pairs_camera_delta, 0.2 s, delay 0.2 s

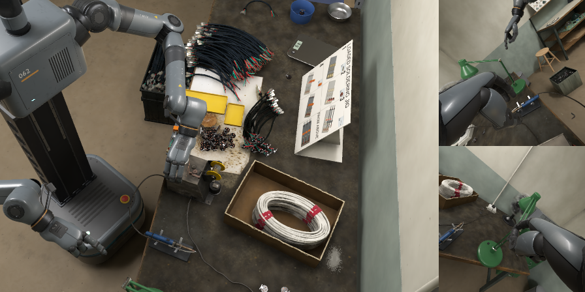R -385 290 1313, 19 63 75, 86 26 -44, 0, tips 35 77 94, 30 110 120, 6 40 64, -13 37 60. L -151 85 1526, -13 74 67, 28 -62 74, 37, tips 17 -20 123, 26 -73 125, 6 -74 125, -15 -74 121. Base. Camera 2322, 4 -54 -84

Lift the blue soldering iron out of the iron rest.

R: position x=+0 y=+0 z=+0 thumb thumb_x=+0 thumb_y=+0 thumb_z=+0 index index_x=+0 index_y=+0 index_z=-1 middle middle_x=+0 middle_y=+0 middle_z=+0 ring ring_x=+0 ring_y=+0 ring_z=+0 | L: position x=-16 y=+93 z=-19 rotation rx=-2.5 ry=+1.3 rz=+2.8 grip=-1 thumb thumb_x=+0 thumb_y=+0 thumb_z=+0 index index_x=+0 index_y=+0 index_z=+0 middle middle_x=+0 middle_y=+0 middle_z=+0 ring ring_x=+0 ring_y=+0 ring_z=+0 | base forward=+0 left=+0 turn_left=+0.0
